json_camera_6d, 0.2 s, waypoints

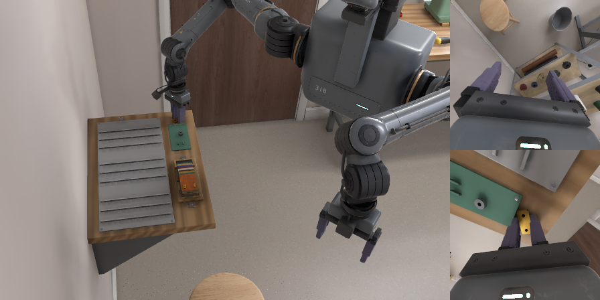R -179 -126 1974, -2 78 63, -71 -45 54, 24. L 256 201 1112, -5 70 71, 83 42 -36, 94. Base. Camera 1331, 5 -70 -71
{"right": {"position": [-0.179, -0.126, 1.974], "rotation": [-0.706, 0.438, -0.557, -0.708, -0.454, 0.541], "gripper": 0.024}, "left": {"position": [0.256, 0.201, 1.112], "rotation": [0.557, -0.573, 0.602, 0.829, 0.424, -0.365], "gripper": 0.094}, "base": [0.000, 0.000, 0.000]}

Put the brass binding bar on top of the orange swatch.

{"right": {"position": [-0.179, -0.127, 1.974], "rotation": [-0.706, 0.439, -0.556, -0.708, -0.454, 0.541], "gripper": 0.017}, "left": {"position": [0.256, 0.201, 1.112], "rotation": [0.557, -0.572, 0.602, 0.829, 0.424, -0.365], "gripper": 0.094}, "base": [0.000, 0.000, 0.000]}
